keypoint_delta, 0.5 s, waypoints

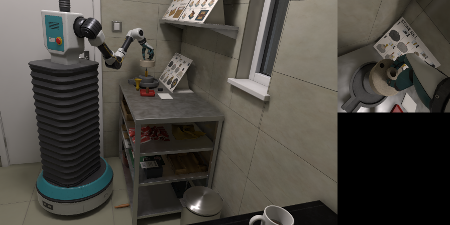R -153 318 1996, -1 100 0, 81 1 59, 34, tips 16 23 125, 24 72 125, 6 73 125, -10 43 56, -22 42 51. Base. Camera 1390, 3 36 93, 100 -8 0

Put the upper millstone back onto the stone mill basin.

R500539496508500514484500497t505545480i498476493m500477491r500500500l500500500 B500500500
